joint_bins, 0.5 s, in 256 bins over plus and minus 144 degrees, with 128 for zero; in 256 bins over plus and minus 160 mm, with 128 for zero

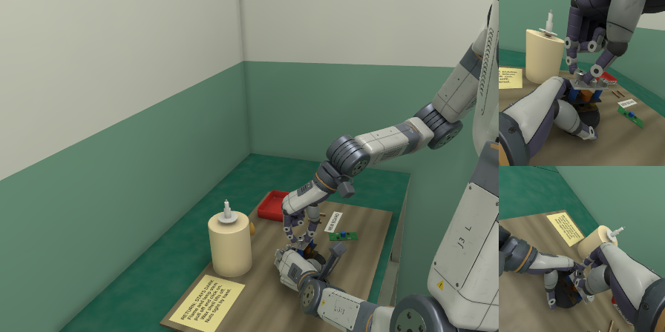R joints 22 26 -61 108 7 -68 44, 448 -27 121, 1 0 -100, 93 38 0, 7, tips 15 31 124, 15 61 126, 7 45 63, -10 43 56, -22 42 51. L joints 12 19 -57 68 -11 15 92, 440 -60 36, -2 -87 -50, -97 14 -20, 88, tips 15 8 124, 21 -93 126, 4 -99 125, -12 -102 121, -28 -93 108. Torso joints 868. Base. Camera 181 748 696, 40 -81 -43, -91 -42 -6

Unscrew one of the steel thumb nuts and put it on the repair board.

127 138 131 133 133 132 127 0 128 128 128 128 128 128 128 128 128 128 128 128 128 128 128 128 128 128 128 128 128 128 194 128 128 128 128 128 128 128 128 128 128 128 128 128 128 128 129 128 128 128
